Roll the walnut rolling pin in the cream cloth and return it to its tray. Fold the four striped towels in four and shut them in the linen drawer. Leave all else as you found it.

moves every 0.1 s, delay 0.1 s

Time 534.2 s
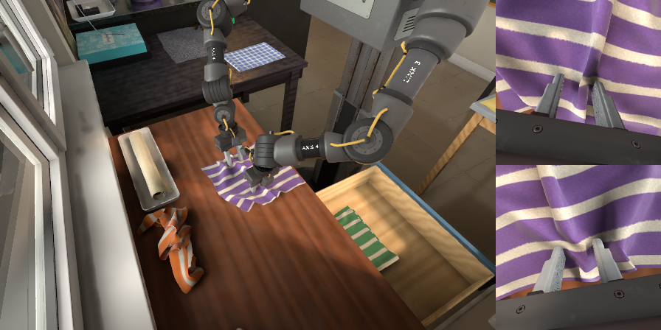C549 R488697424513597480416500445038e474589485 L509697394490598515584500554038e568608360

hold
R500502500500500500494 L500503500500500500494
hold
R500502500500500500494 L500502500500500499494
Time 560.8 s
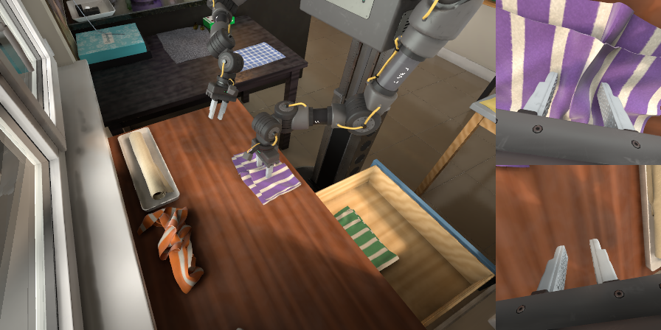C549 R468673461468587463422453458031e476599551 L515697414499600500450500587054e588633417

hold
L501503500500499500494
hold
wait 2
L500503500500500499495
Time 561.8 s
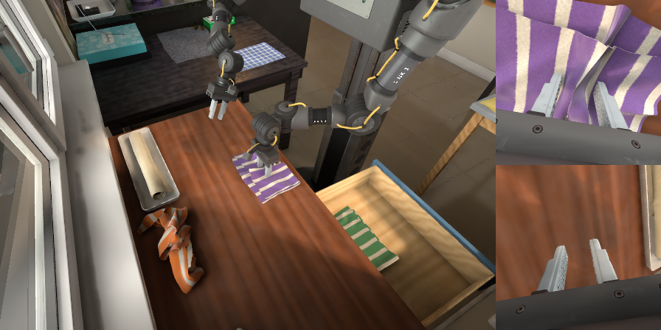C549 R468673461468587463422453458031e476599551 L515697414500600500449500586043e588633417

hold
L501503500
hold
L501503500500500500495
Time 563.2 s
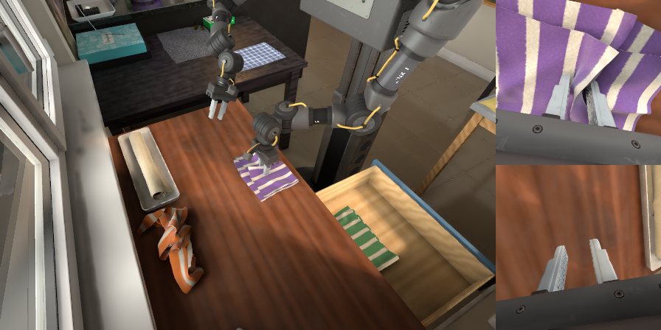C549 R468673461468587463422453458031e476599551 L515697414499600500450500586023e588633417

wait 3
L501501500500500499494
L501499500500500499490
L500499499500500499490
hold
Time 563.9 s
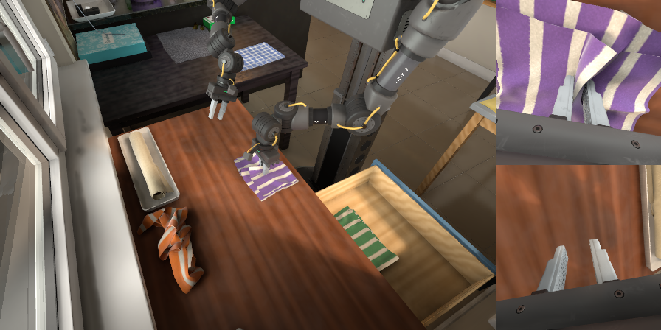C549 R468673461468587463422453458031e476599551 L515697414500600500450500586013e588633416

L500500500
hold
L500500500500500500495
hold
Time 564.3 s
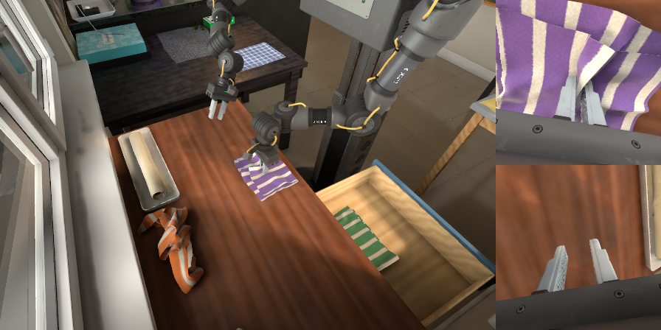C549 R468673461468587463422453458031e476599551 L515697414500600500450500586008e588633416

hold
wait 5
L500498500501500501500
L501496499501500502500
L501492499502500503500
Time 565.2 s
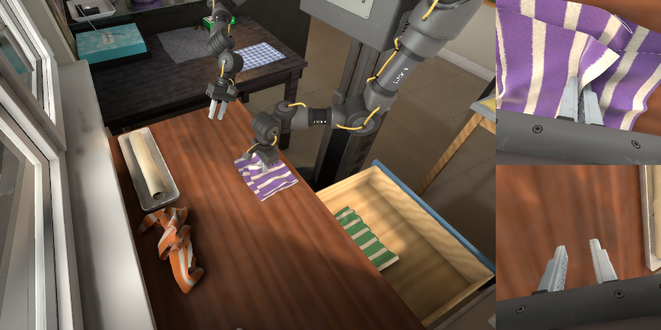C549 R468673461468587463422453458031e476599551 L515697413500600500450500586004e588633416

L501490498502500504500
L501487498502500504500
L501485497502500504500
L501483497503500504500
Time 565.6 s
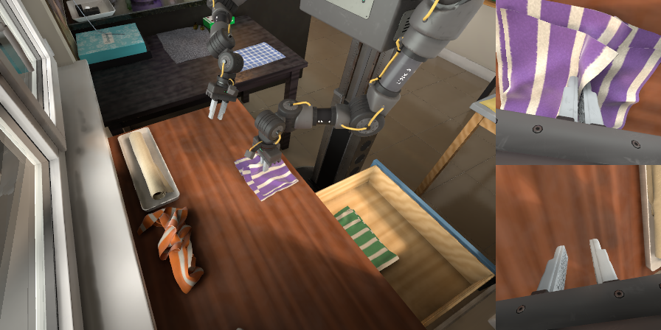C549 R468673461468587463422453458031e476599551 L515694413496600502450496586004e591634416

L502483497503499504500
L502484497503499505500
L501484497502500505500
L501485498502500504500
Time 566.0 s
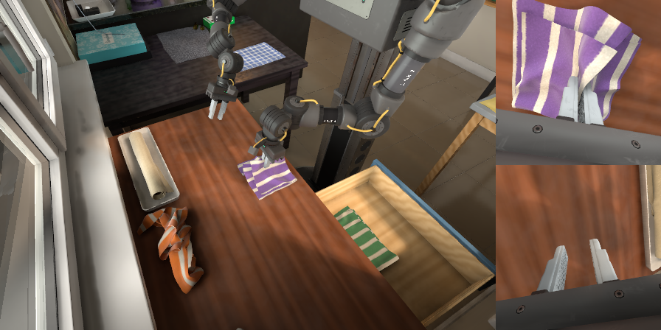C549 R468673461468587463422453458031e476599551 L516686412489599506449489586004e595635415

L501488498502500503500
L501492499502500503500
L500494499502500503500
hold
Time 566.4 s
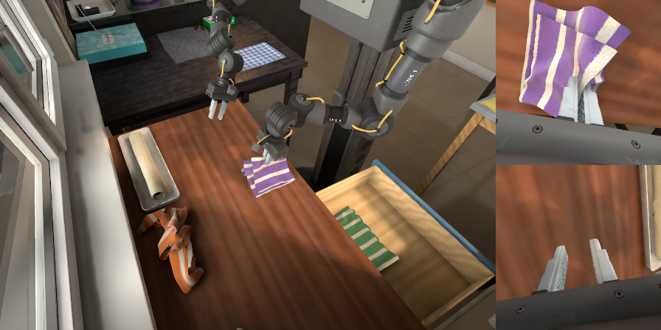C549 R468673461468587463422453458031e476599551 L516681411484598509450484585004e597636415

hold
hold
hold
hold
hold
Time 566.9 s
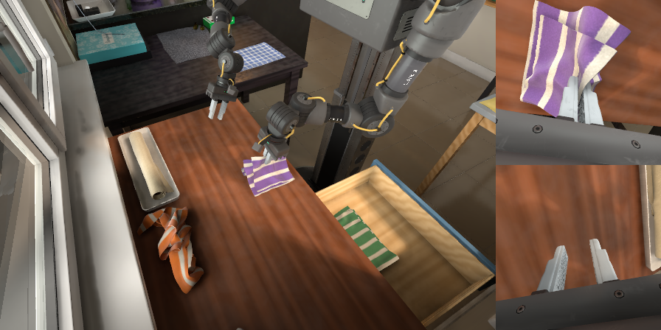C549 R468673461468587463422453458031e476599551 L516680411483598510450483585004e598636416

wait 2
Le504500506
hold
Le507500510
hold
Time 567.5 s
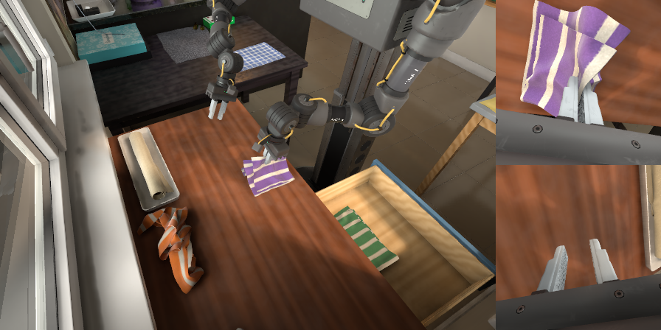C549 R468673461468587463422453458031e476599551 L516680411483598510450483585004e599635417

Le505500510
hold
Le502500510
L500498500501498501500
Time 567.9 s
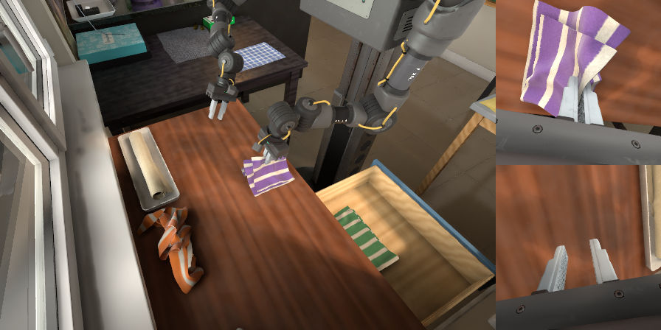C549 R468673461468587463422453458031e476599551 L516680411483598510450483585004e601636420

L501496499502494502500
L501493498502491504500
L501489497502489504500
L501486495503487504500
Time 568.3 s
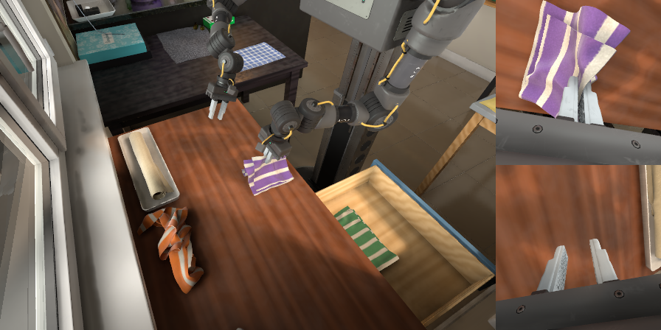C549 R468673461468587463422453458031e476599551 L516678410478597510444479580004e602636423

L501485494504485505500
L501485494504484505500
L501486494503485505500
L502487493503485505500
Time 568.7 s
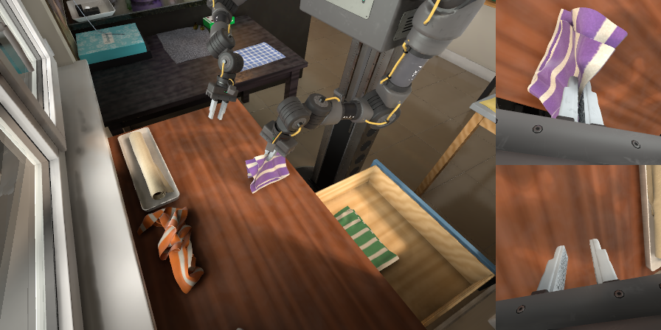C549 R468673461468587463422453458031e476599551 L516672408470595510430471566004e605635426

L502489492502484507500
L501490492502483508500
L501491491502483508500
L501491490502483509500
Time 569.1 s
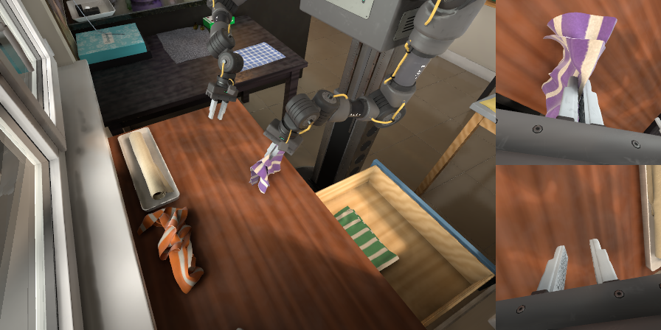C549 R468673461468587463422453458031e476599551 L517668405460591505421462548004e609635427

L501491489502483509500
L502492489502482509500
L502492488502482509500e514498504
L503492486502482509500e513498505
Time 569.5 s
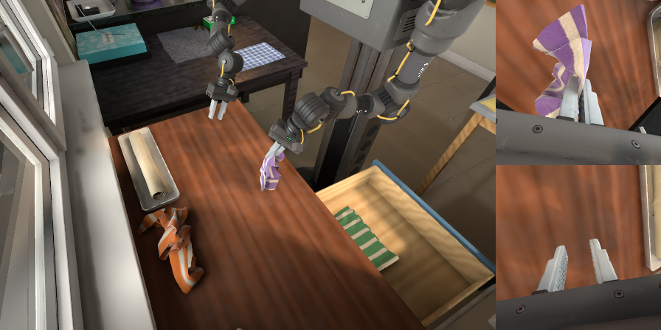C549 R468673461468587463422453458031e476599551 L518665401449586496417452527004e614635431

L503492486503482509500e510497510
L503494487502482509500e511498507
L504495487502483509500e513498501
L505496487502483508500e513498500
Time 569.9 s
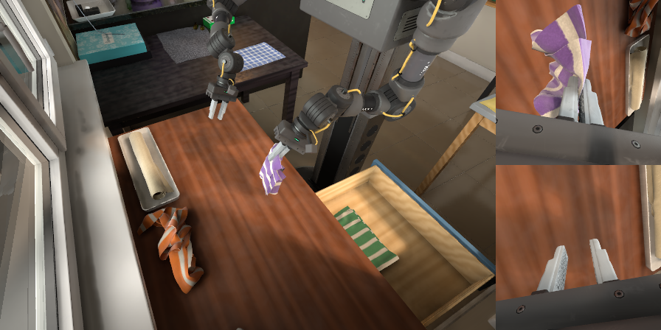C549 R468673461468587463422453458031e476599551 L519662395441579485420441504004e619634434

L506497486502483508500e510497507
L506497486501490507500e516499496
L507497486500502505500e529504461
L509497486500512502500e539503424
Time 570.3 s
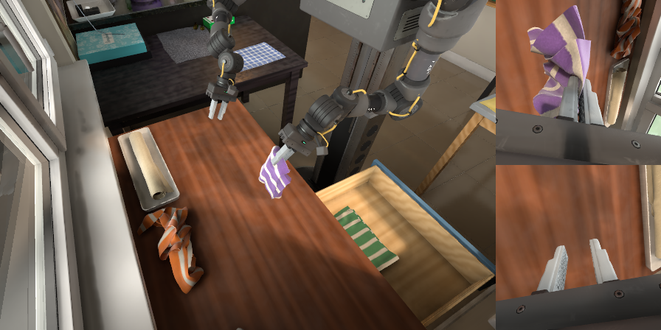C549 R468673461468587463422453458031e476599551 L521661390437574476426434489004e624633434

L514499486500515501500e536498408
L518501485500516500500e529490408
L520501486501516499500e521485417
L521500487501517499500e517479426
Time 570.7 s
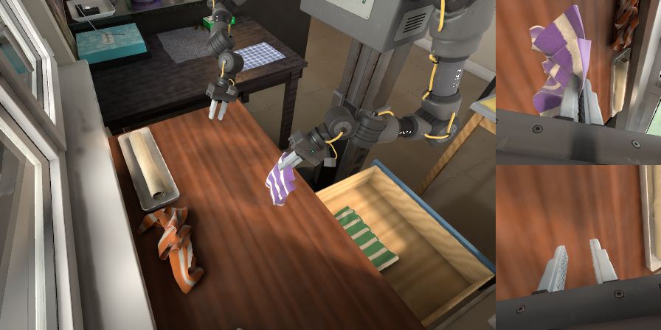C549 R468673461468587463422453458031e476599551 L525660384432572486427432502004e637633404

L522500486500517499500e518476436
L523501486500516499500
L524500485500515500500
L525499485500516500500
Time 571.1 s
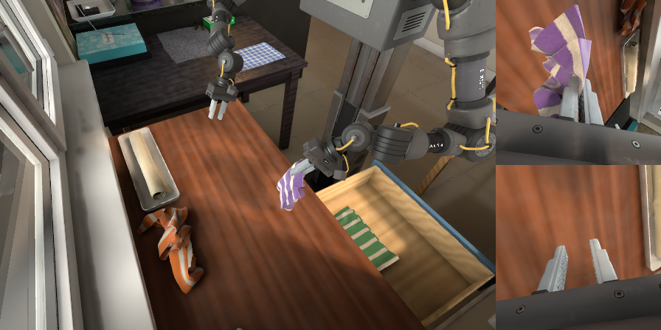C549 R468673461468587463422453458031e476599551 L535660378432573503429432520004e645624379

L524499487499516500500
L523499489499515500500
L522500492500514500500
L518500493500512500500
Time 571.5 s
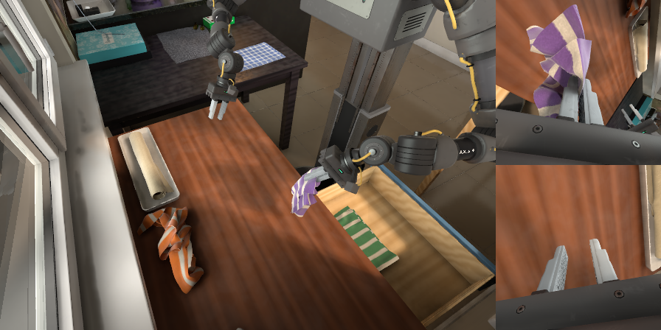C549 R468673461468587463422453458031e476599551 L544659373433573517435432535004e652614366

L511500496
hold
hold
hold
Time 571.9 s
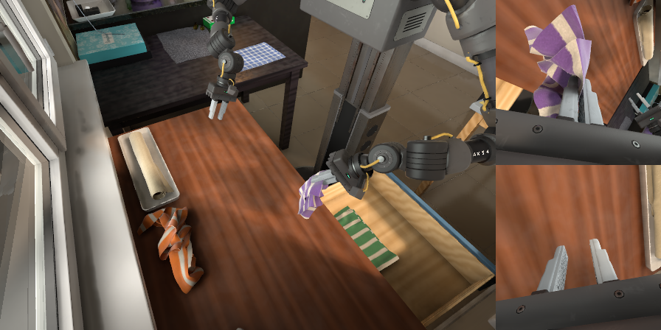C549 R468673461468587463422453458031e476599551 L548659372435573522438432540004e655610362

hold
hold
hold
hold
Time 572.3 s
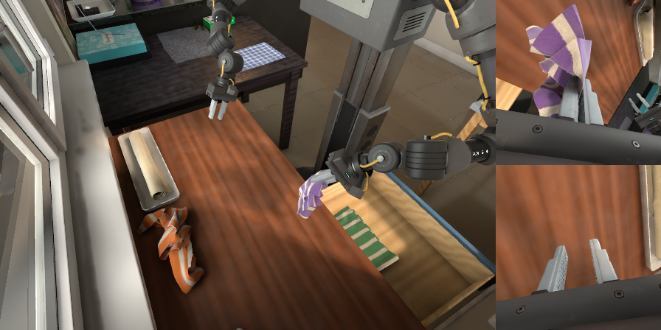C549 R468673461468587463422453458031e476599551 L548659372435573522438433540004e655610362

hold
hold
hold
hold
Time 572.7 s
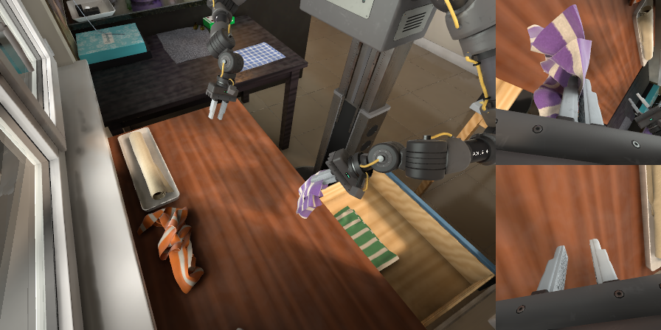C549 R468673461468587463422453458031e476599551 L548659372435573522438433540004e655610362

hold
hold
hold
hold
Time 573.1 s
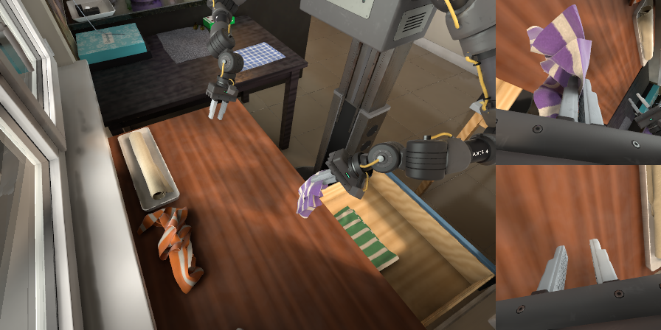C549 R468673461468587463422453458031e476599551 L548659372435573522438432540004e655610362

L502500502499503500500
L505501506500506500500
L508501511500508499500
L511502516501510499500
L515502521501511499500
